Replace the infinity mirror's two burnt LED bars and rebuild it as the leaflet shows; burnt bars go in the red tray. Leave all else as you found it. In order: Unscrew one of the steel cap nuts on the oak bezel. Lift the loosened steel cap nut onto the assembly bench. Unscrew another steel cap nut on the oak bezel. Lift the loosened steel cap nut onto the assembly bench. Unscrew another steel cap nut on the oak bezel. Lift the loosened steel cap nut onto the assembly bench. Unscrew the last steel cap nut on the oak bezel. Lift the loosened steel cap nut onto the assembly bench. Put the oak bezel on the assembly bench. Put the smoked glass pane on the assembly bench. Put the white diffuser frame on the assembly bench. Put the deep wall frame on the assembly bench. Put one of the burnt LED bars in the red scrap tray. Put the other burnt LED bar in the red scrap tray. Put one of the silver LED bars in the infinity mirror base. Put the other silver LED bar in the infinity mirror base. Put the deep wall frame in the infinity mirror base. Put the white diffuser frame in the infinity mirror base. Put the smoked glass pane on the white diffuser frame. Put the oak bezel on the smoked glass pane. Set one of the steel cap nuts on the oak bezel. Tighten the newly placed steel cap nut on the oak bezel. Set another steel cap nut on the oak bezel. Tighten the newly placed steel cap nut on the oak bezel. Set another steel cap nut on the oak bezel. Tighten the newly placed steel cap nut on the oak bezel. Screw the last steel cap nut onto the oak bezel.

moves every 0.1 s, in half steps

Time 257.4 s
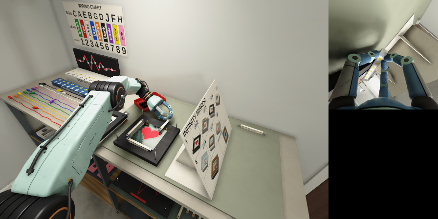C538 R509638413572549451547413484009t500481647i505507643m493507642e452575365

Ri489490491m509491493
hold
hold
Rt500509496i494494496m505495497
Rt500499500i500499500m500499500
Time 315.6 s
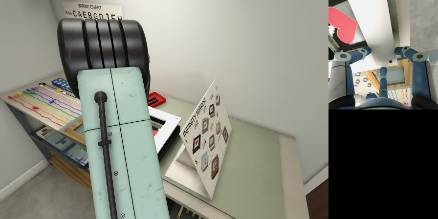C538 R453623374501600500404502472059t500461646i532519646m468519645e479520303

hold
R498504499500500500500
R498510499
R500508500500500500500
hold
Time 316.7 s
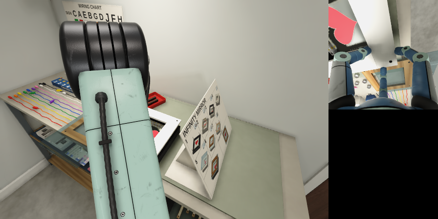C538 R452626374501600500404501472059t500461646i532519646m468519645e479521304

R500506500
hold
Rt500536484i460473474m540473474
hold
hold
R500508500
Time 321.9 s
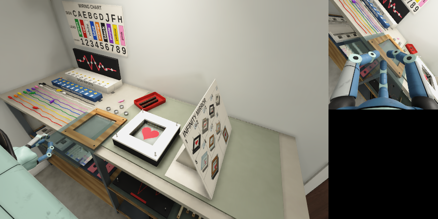C538 R381624354510525596599491492019t500482647i515509647m485509646e429539281

R476530455534552554500
R476544453537550553500
R479562458535546550500
R485578466532542547500
R501566490522530532500
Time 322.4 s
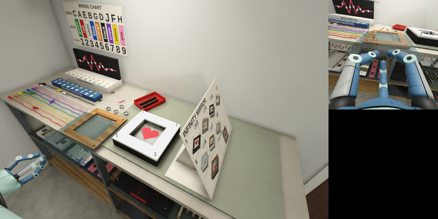C538 R377639343544509590580542457019t500482647i515509647m485509646e412572274

R515544513511516514500
R515520519
hold
R501500502500500500500
R500500500
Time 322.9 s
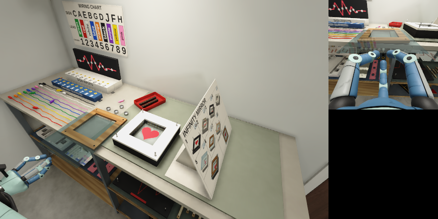C538 R379643345548508588576546454019t500482647i515509647m485509646e412581275

hold
R499500502
R505504512
R513510527
R522508540
R526502547
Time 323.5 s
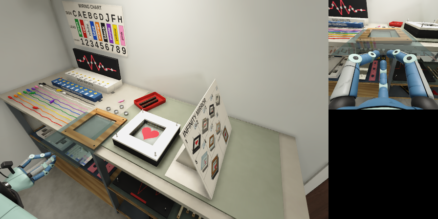C538 R382645351548508588576546454019t500482647i515509647m485509646e413581278

R526500552
R527500550
R527500550
R527498550
R524498545
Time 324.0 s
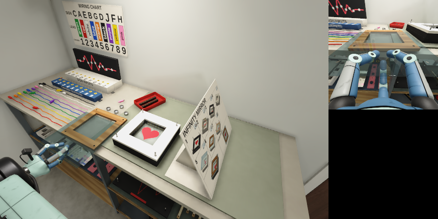C538 R389644364548508588576546454019t500482647i515509647m485509646e418580286

R518498537
R512492524
R506482514502498499500
R502476507
R502470507502500499500
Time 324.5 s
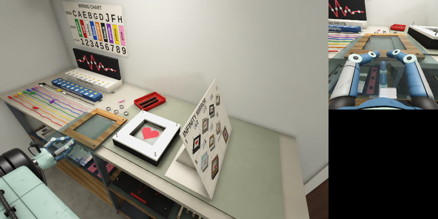C538 R392641371547507588577546456023t500482647i515509647m480511648e420577290

R502466507
R501468504m506496498
R501476502m507495497
Rm508495497
R500498500m509495496
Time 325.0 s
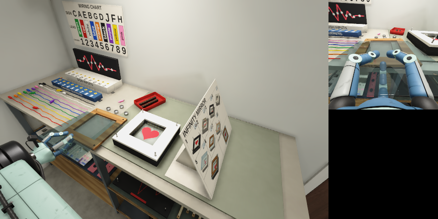C538 R393635372547506588577546456023t500482647i515509647m480511648e421573290

Rm510495496
Rt500504500i496498500m507496497
Rt500505500i495498500m504498499
Rt500506500i495497500m503499499
Rt500502499i497498499m506497498
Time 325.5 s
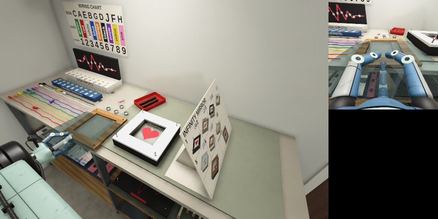C538 R393635372547506588577546456017t500487647i511507647m480511648e421573290

Rt500510494i487492491m519489490
Rt500519488i476486481m531482480
Rt500524483i471484473m537479470
Rt500518488i478487481m527485479
Rt500514491i481489485m522488484
Rt500517489i478487482m525486481
Rt500518488i477486480m527485479
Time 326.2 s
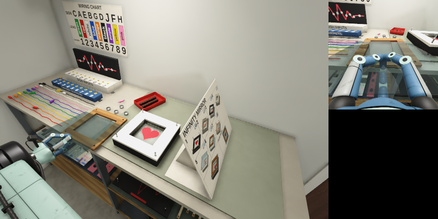C538 R393635372547506588577546455000t500494643i504503642m490505644e421573290

hold
Rm526485479
Ri477487481m525486480
R501498498509500497500i478487481
R499496498519500491500t500517489i478487482
R499484498517498491500t500513492i482489486m521489485
R500466500t500516490i480488483m524487482
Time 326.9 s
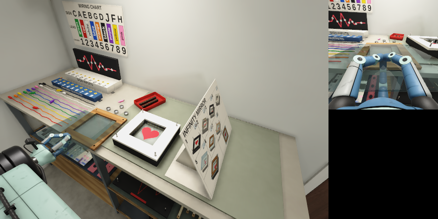C538 R392633371547496588579546460000t500494643i504503642m490505644e420577290

R515446500
R533436501502498499500t500518488i477486480m527485479
R558434502504496499500t500520486i475485477m529484476
R579444502
R591456502502498501500i475485478m528484477
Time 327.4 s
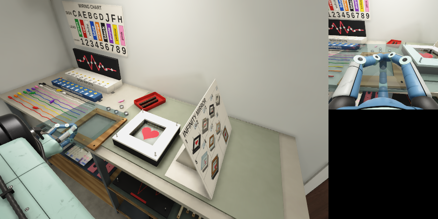C538 R407617372544495590580547463000t500494643i504503642m490505644e427556292

R596466499i476485478
R599476498501502502500t500519487
R601482496501504502500i476486479m528485478
R602486495499506502500
R604490495499506502500t500518487m527485478
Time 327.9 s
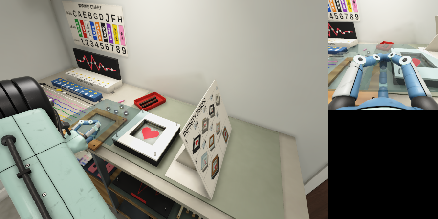C538 R434612371545498589579548462000t500494643i504503642m490506644e440539296

R604492495499504502500
R602492495499504502500i477486479
R602490495499504502500
R602486495499504502500
R599488496
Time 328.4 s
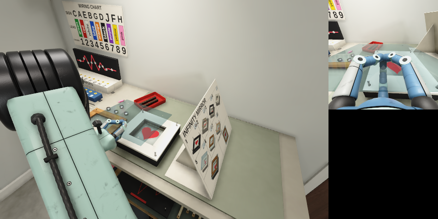C538 R462610370547501589577549459000t500494643i504503642m490505644e454529299

R595492495502504501500i476485479
R574506497502504501500
R547522497500504500500
R524532497500502500500
R507530498
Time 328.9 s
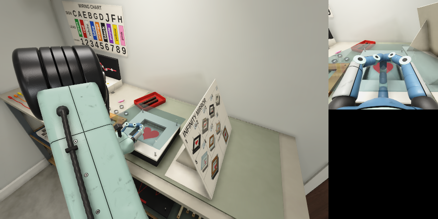C538 R476615369548502588575550457000t500494643i504503642m490505644e461529304

R500518500
hold
Ri477486479
hold
R501498498504500499500
R500500500505502497500
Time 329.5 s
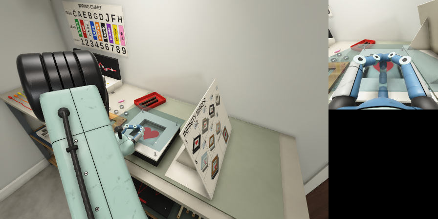C538 R476617369548502588575550457000t500494643i504503642m490505644e460531305

R502502501
R502500501503502497500
hold
hold
R498502499
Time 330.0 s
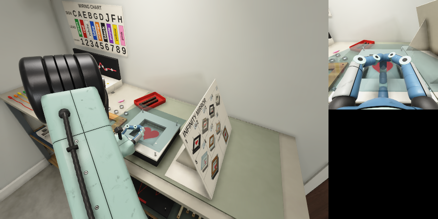C538 R477617369550501587575549457000t500494643i504503642m490505644e460532306

R499506502498498499500
R501510502495498503500
R501510502493500504500
R499506502
R500500500500500500500
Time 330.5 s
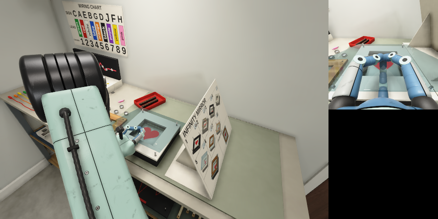C538 R477620370549506587574549454000t500494643i504503642m490505644e460532306

hold
hold
R498496493492500506500t500518488i477486480m527485479
R494492486486498511500t500511493i484490487m520489486
R489486474487498509500t500498500i499498499m506497497
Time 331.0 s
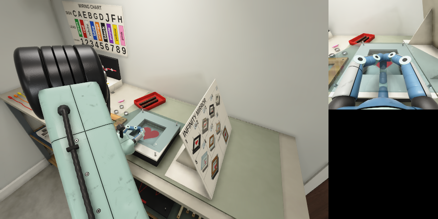C538 R476620369548514587572549452000t500494643i504503643m490506644e462527303

R484484464490500505500t500489503i510505503m496503501
R477484458493500504500t500489503i511506504m495503502
R476486460m496503501
R478488460
R480490463498502501500
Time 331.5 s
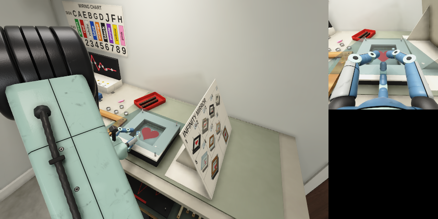C538 R471617359547520586571549450024t500482646i515509647m479513649e461521295

R484500470495502503500m506496498
R489514480490500505500m508495497
R495526490488500507500m509495497
R497528497488500507500m509495496
R499524498488500505500m509495496
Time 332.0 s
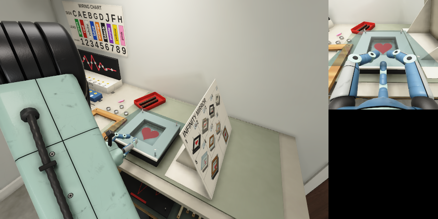C538 R469621354546529584569548445022t500482646i515509647m481511648e460519292

R499518498490500505500m508495496
R501514498493500504500m508495496
R501510498495500503500
R500508500495500503500
R500510500495500503500
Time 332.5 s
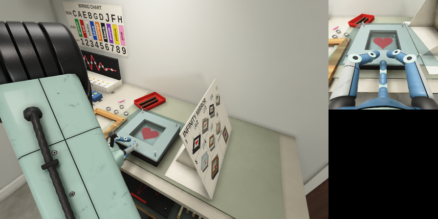C538 R468625354545536582567546442019t500482646i515509647m485509646e460519293

R501510498495500503500
R501508498m505497498
R500504500498500501500
hold
hold
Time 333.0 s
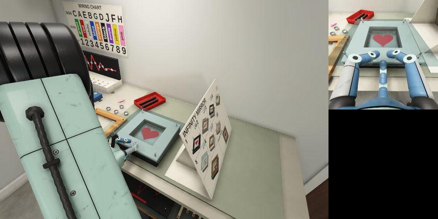C538 R469627354545539580566546441019t500482646i515509647m486508646e461520293

R500506500498500501500m504498498
R500514500495500503500
R500518500493500504500
R501516498493500504500m504498499
R497512491m502499500
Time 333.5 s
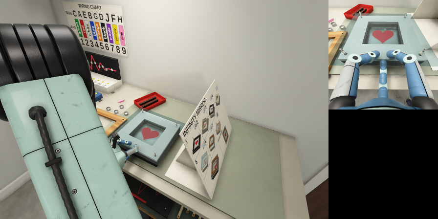C538 R469631354544544579565545439018t500482646i515509647m486508646e461520294

R489508482498500501500m502499499
R482504468
R481498459
R485486458502500499500m500501500
R494474463507500496500m497502501
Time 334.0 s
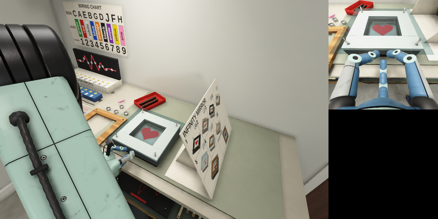C538 R465631346543544579565545439017t500482646i515509647m488507645e457519290

R502468471507500496500
R507468483507500496500
R506480493
hold
hold
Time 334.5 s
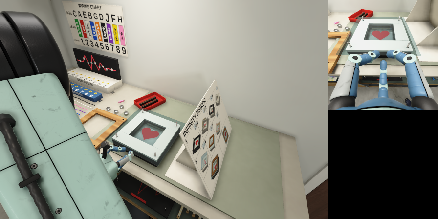C538 R466625341544539581567546441019t500482646i515509647m485509646e457516287

hold
B502503500
B504507500
B507512500
B510516500
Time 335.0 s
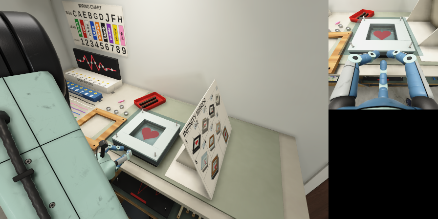C538 R463625343544539581566546441019t500482646i515509647m485509646e454516288

B512520500
B514524500
B517528501
B519531501
B520534500
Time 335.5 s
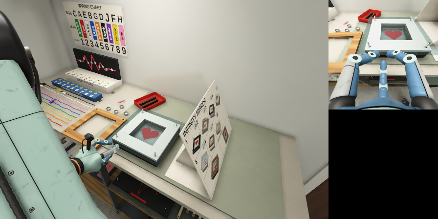C538 R449625350544539581567546441019t500482646i515509647m485509646e440516296

B521535500
B522537500
R500500500 B522537501
B522537501
B522536500
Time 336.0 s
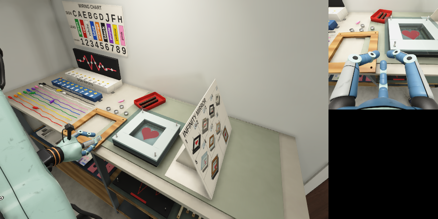C538 R428625361544539581567546441019t500482646i515509647m485509646e420516306

B521535500
B520533500
B519531501
B517528501
B514525500
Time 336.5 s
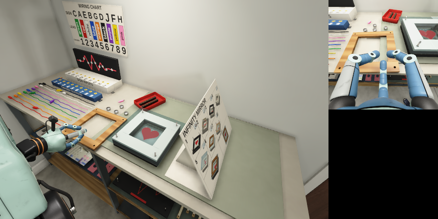C538 R409625371544539581567546441019t500482646i515509647m485509646e401516316

B512520500
B510516500
B507511500
B504507500
hold
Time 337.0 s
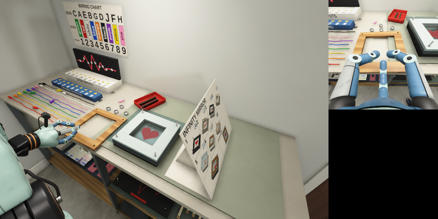C538 R401625375544539581567546441019t500482646i515509647m485509646e393516320

hold
hold
hold
hold
R486500513488488497500t500491500i508504500m492504500
